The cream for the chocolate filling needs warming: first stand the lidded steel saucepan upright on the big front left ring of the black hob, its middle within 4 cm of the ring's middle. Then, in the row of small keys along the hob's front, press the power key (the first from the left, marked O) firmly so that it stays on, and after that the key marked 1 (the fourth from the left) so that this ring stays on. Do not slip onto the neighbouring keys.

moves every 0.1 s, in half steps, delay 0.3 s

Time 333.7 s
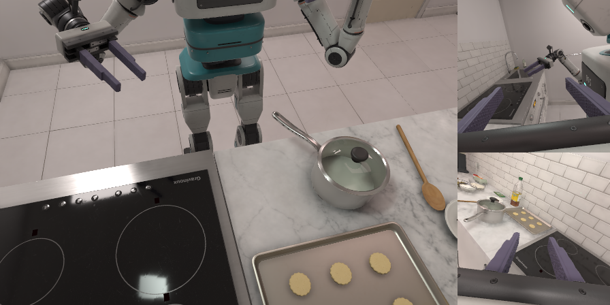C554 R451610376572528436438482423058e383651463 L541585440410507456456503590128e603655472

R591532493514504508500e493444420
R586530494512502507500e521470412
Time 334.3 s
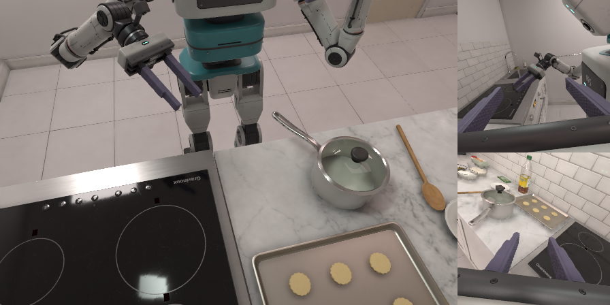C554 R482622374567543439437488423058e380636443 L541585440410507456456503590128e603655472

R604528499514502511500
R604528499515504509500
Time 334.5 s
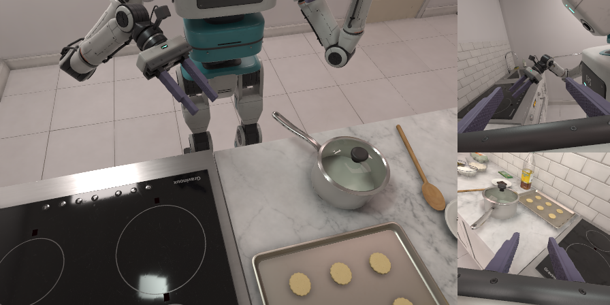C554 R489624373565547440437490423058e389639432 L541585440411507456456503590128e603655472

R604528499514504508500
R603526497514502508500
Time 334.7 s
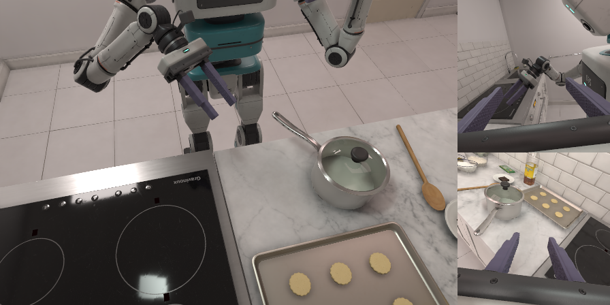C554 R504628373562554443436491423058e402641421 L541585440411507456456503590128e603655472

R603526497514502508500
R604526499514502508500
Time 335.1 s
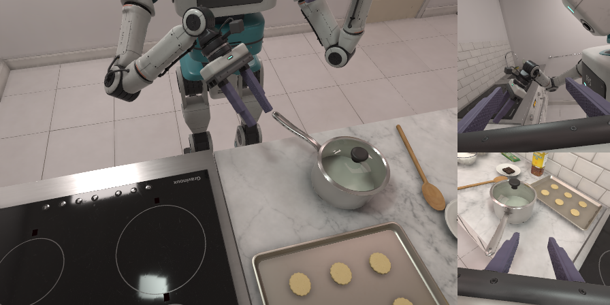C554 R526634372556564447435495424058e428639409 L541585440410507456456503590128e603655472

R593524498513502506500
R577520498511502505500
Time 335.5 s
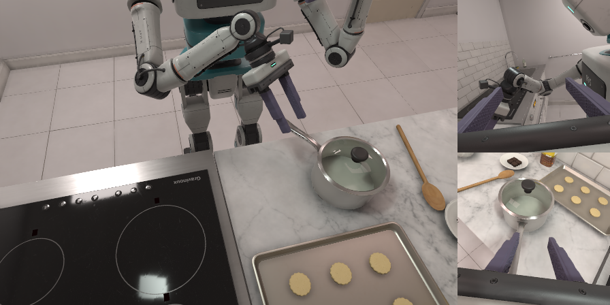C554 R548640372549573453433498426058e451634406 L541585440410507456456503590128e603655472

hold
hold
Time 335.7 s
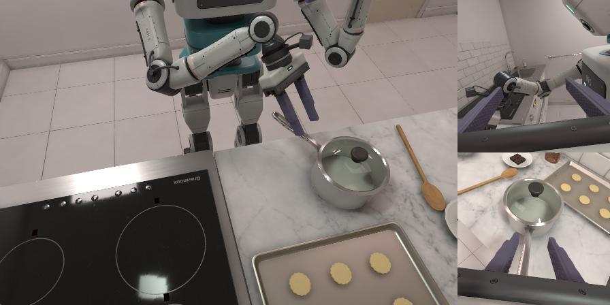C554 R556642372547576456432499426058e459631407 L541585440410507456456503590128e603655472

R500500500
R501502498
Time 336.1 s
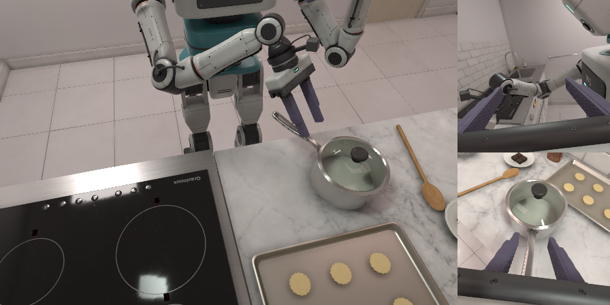C554 R558643372547577457433500426058e463631408 L541585440410507456456503590128e603655472

R509546494
R511560490500502500500
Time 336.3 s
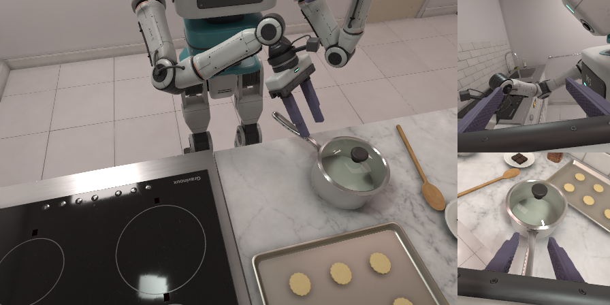C554 R558643372547577457433500426058e463631408 L541585440410507456456503590128e603655472

R515570488e490516505
R518574485500502500500e492510502
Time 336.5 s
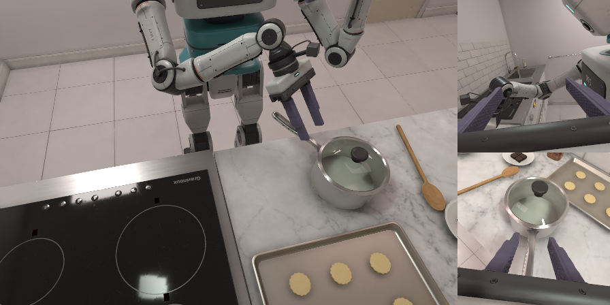C554 R559647371547577456432500427058e463632408 L541585440410507456456503590128e603655472

R519564481
R520552482
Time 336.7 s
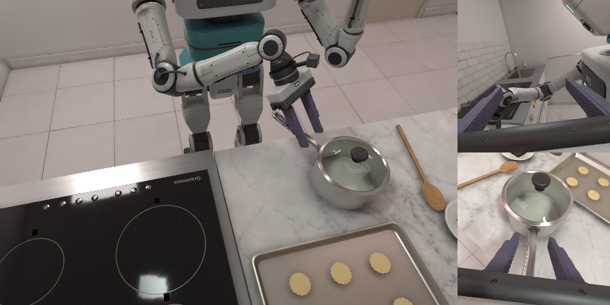C554 R561654370547577456431500427058e462635409 L541585440410507456456503590128e603655472

R516536486
R511524490
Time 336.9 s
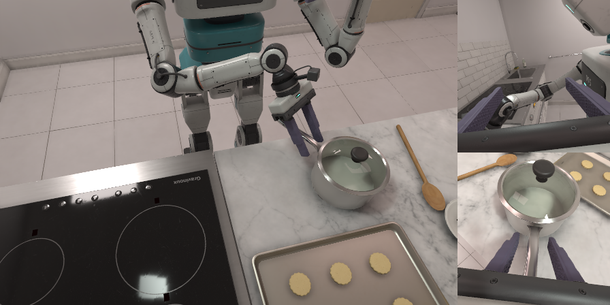C554 R562660369546577456431500428058e462636410 L541585440410507456456503590128e603655472

R506512494
hold
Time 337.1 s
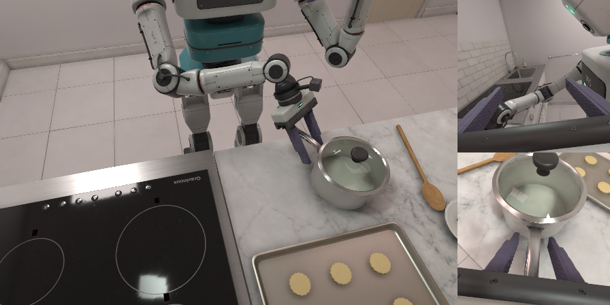C554 R565667366546577456431500428058e463637410 L541585440410507456456503590128e603655472

hold
hold
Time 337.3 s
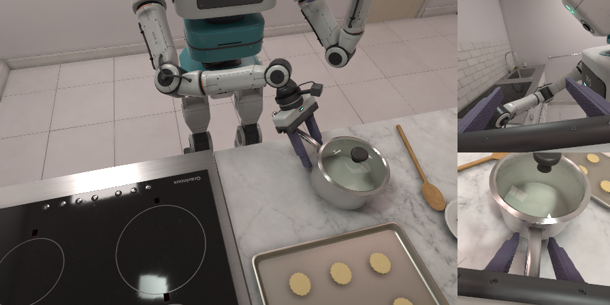C554 R566669366546577456431500428058e464637411 L541585440410507456456503590128e603655472

R500500500501500498460
R500500500501500498460
R500500500500500500460
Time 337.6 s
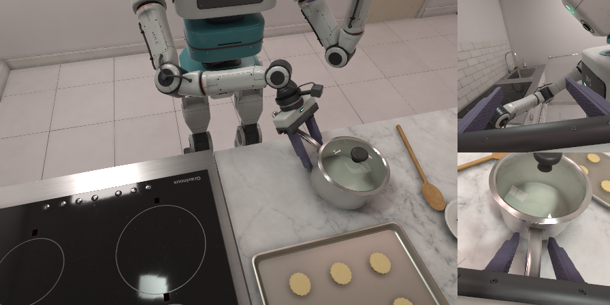C554 R566670366546577456431500428058e464637411 L541585440410507456456503590128e603655472

hold
R500500500500500500462
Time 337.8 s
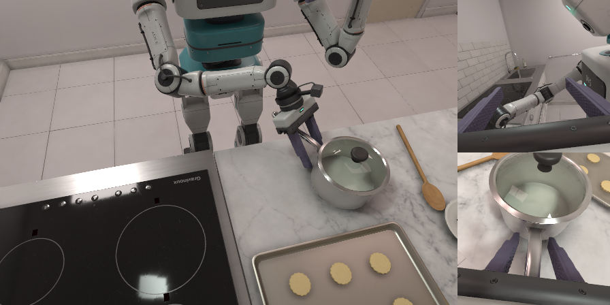C554 R566670366547577456431500428058e464638411 L541585440410507456456503590128e603655472

hold
hold
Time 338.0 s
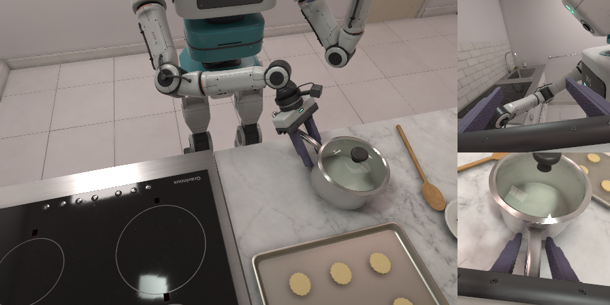C554 R566670366547577456431501428037e464638411 L541585440410507456456503590128e603655472

hold
R499492497498500499500
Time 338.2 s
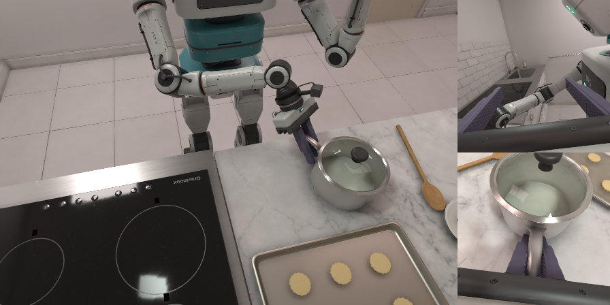C554 R566670366547577456431500428021e464638411 L541585440410507456456503590128e603655472

R502478497497500498500
R502456497496502495500
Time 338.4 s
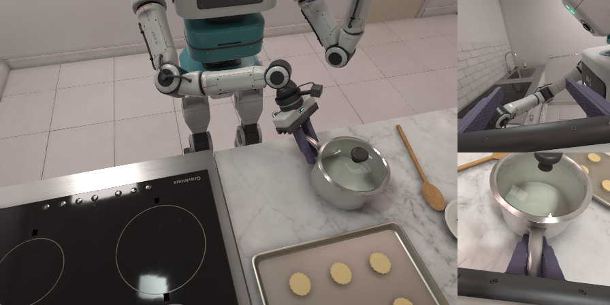C554 R566670366547577456431500428021e464638411 L541585440410507456456503590128e603655472

R502430497492502490500
R499422497487500487500
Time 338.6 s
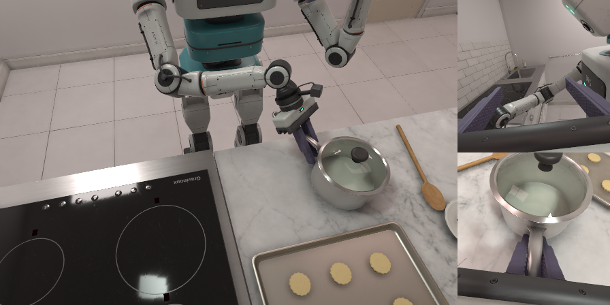C554 R566670366547577456431500427021e463638411 L541585440410507456456503590128e603655472

R488434497
R487456494
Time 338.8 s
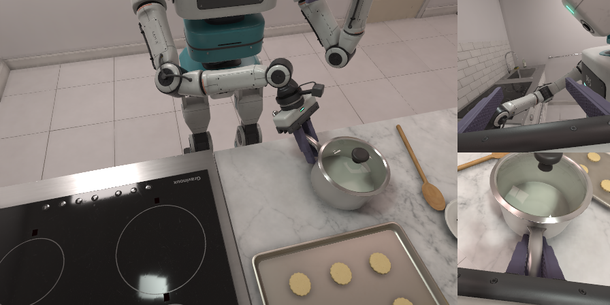C554 R565668365545578457431500428021e464636410 L542585439410507456456503590128e603655472

hold
hold
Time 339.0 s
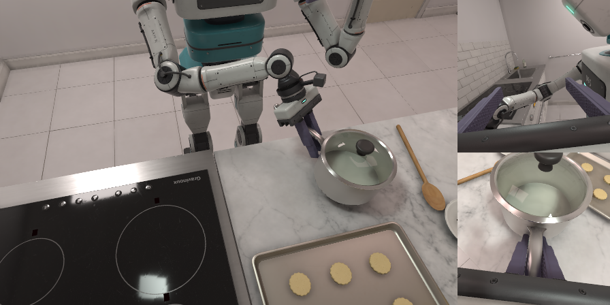C554 R566660365547575455431500428021e464634409 L542585439410507456456503590128e603655472

R500492500
R500490500493500493500
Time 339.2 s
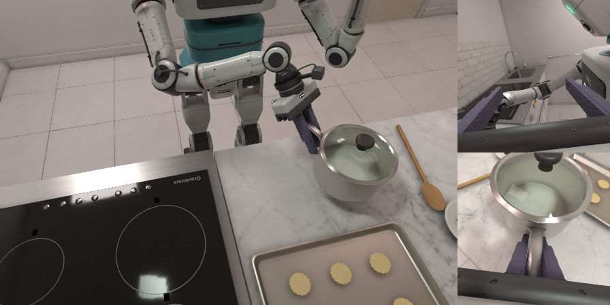C554 R564655364547575454431500428021e463632408 L541585439410507456456503590128e603655472

R500490500492500490500
hold
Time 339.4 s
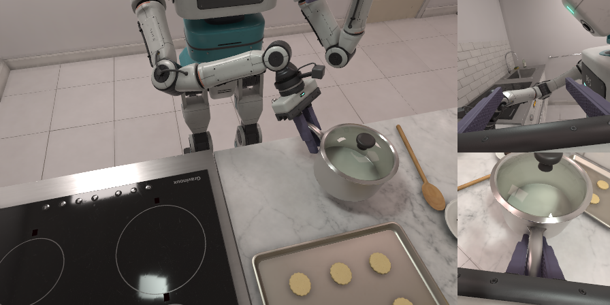C554 R564655364547575455431500428021e463632408 L542585439410507456456503590128e603655472

hold
R482492496494506494500
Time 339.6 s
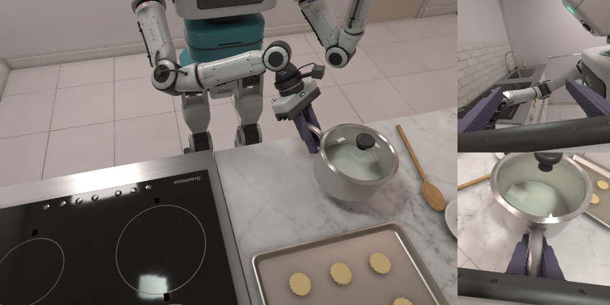C554 R564655364548575454431500428021e463632408 L541585439410507456456503590128e603655472

R461492490494512494500
R439492484494520494500e461496488
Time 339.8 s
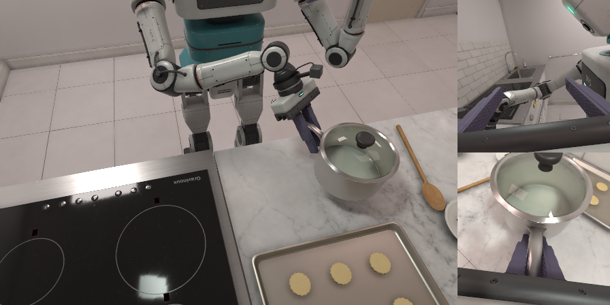C554 R564655364549574454431501428021e462633408 L541585439410507456456503590128e603655472

R428492479496524495500e453490485
R420490474496526495500
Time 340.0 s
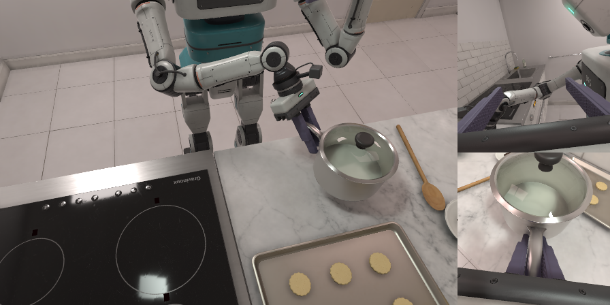C554 R563655364548574453430500429021e461633408 L542585439410507456456503590128e603655472

R415494474498526496500
R416492472496528495500e452490489
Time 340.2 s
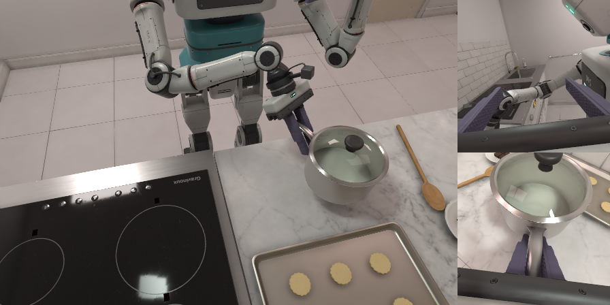C554 R556655363545574449424500434021e457633407 L541585439410507456456503590128e603655472

R416490472496530495500e453482488
R417488470495528497500e457482490
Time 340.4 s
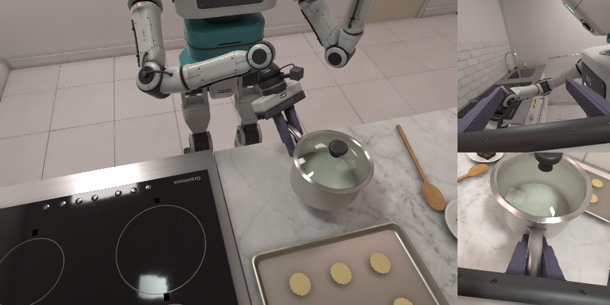C554 R548655360540574445418501442021e452633406 L542585439410507456456503590128e603655472

R416492469497528498500e457476490
R418490466495528497500e458480493
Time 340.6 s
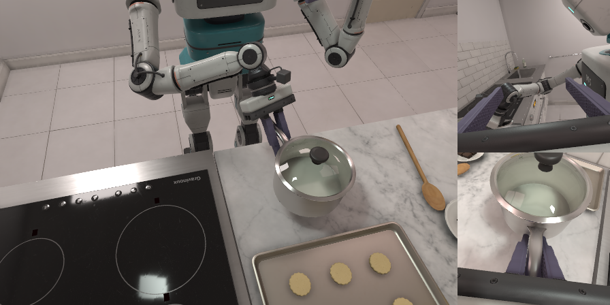C554 R539655357533574442413502452021e446632405 L541585439410507456456503590128e603655472

R418490466495528497500e459476494
R419490467494528499500e461474495
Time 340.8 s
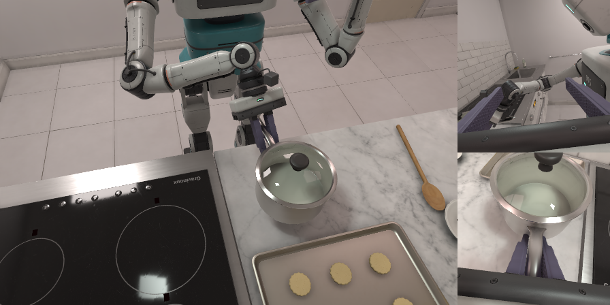C554 R530655354527575439408502462021e442630404 L541585439410507456456503590128e603655472

R419490464494528499500e464478497
R419492464494528499500e464474497
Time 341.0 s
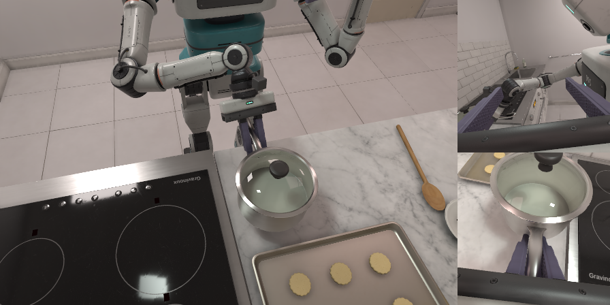C554 R521655350520575437404502472021e437628403 L541585439410507456456503590128e603655472

R417492463493528500500e466474498
R416488460492528502500
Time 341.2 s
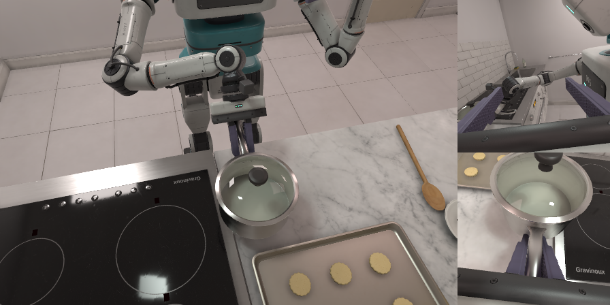C554 R512654346513576436401503483021e432625402 L541585439410507456456503590128e603655472

R419490460492528502500
R420490458492528502500
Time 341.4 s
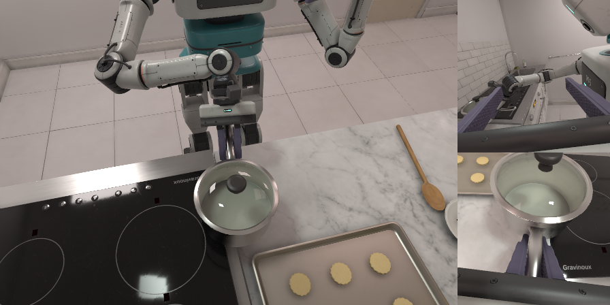C554 R503655343506577436400503494021e428623402 L541585439410507456456503590128e603655472

R420494458492528502500e485480498
R425504458494528501500e485478498
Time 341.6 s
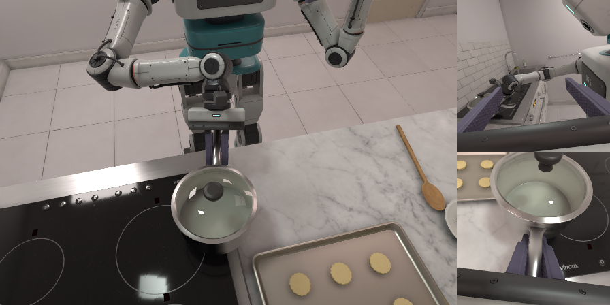C554 R494654338499577436400502505021e425621402 L541585439410507456456503590128e603655472

R433514464493526500500e491490499
R458528477492520502500
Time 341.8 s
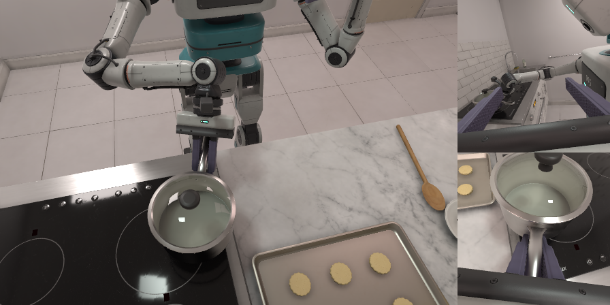C554 R485654334491577436401502516021e423620402 L541585439410507456456503590128e603655472

R482532487492512502500
R499528497493506503500
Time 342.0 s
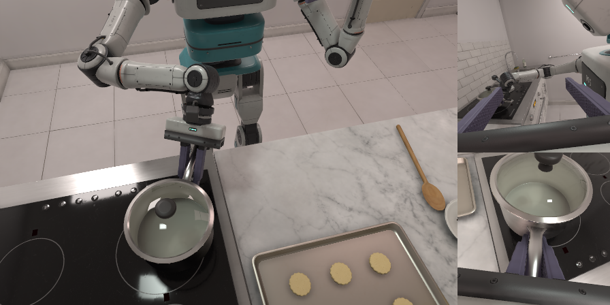C554 R477655329484577438404502527021e421617402 L541585439410507456456503590128e603655472

R501516498
R502508501
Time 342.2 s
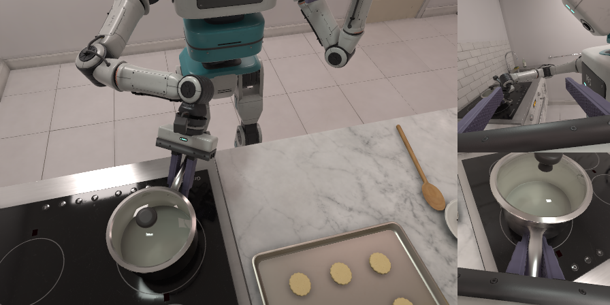C554 R471659325479577440406502535021e420618402 L541585439410507456456503590128e603655472

R502502501
R501502503
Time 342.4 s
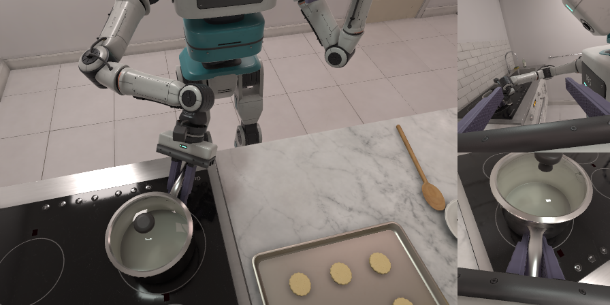C554 R471663325478577441407502537021e421620403 L541585439410507456456503590128e603655472

R502502501
R502502501
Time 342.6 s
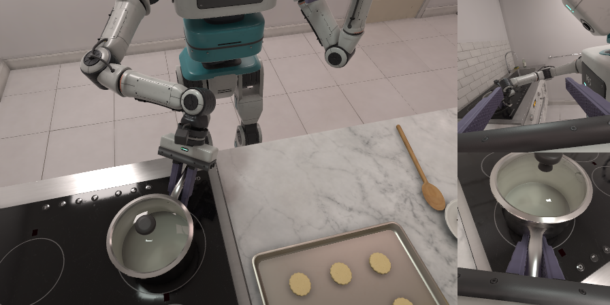C554 R471665325477577440407502537021e422621403 L541585439410507456456503590128e603655472

hold
hold
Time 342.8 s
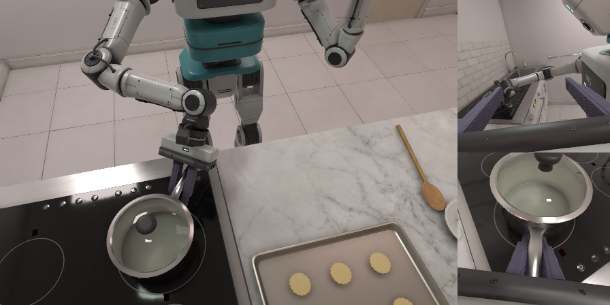C554 R471665325477576440407501537021e422621403 L541585439410507456456503590128e603655472

R502506501502500501537
R501506503
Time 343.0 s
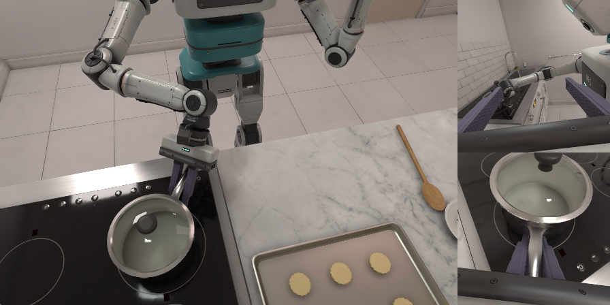C554 R471666325476576440407501537021e422621403 L541585440410507456456503590128e603655472

R501506506500500500500
hold
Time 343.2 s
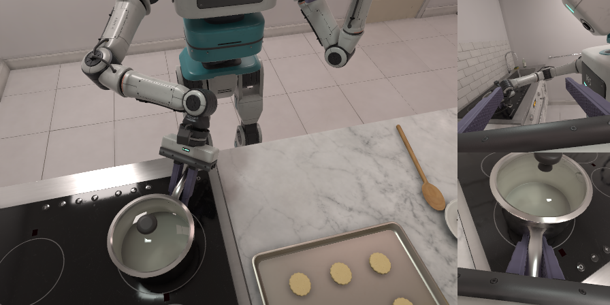C554 R471666325476576439407501537021e422621403 L541585440410507456456503590128e603655472

R501506506
R501498506
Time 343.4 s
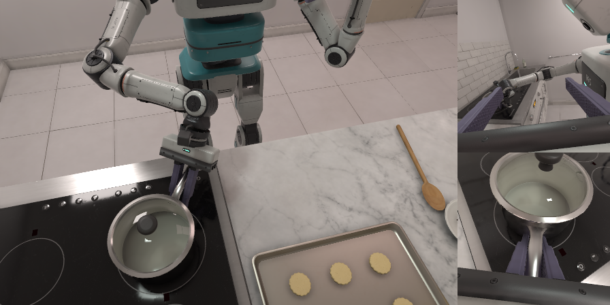C554 R471666325476577441407500538021e423621403 L541585440410507456456503590128e603655472

R503484511
R507466519e493478496
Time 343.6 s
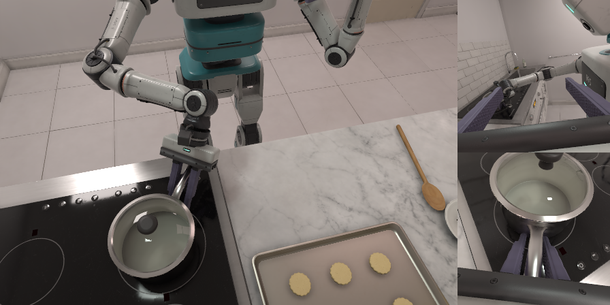C554 R472666326476577441407500538041e423621403 L541585440410507456456503590128e603655472

R511446528e494460491
R514434534e495446490
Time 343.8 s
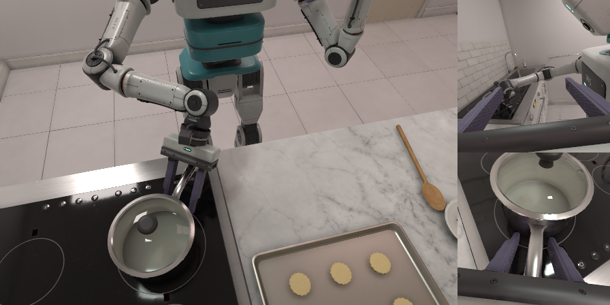C554 R472666326476577441407500538058e422621403 L541585440410507456456503590128e603655472

R515426537e499444490
R512426533e502446492
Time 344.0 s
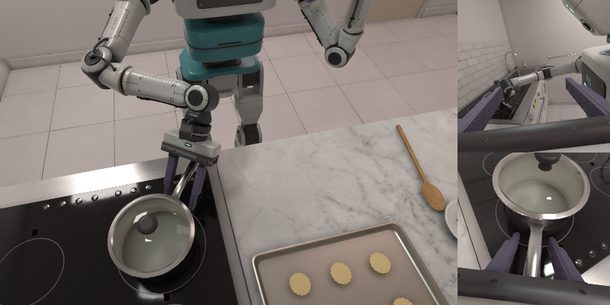C554 R473663328476577440407501537058e422619402 L541585440410507456456503590128e603655472

R511438528e500450496
R508454521e502460497
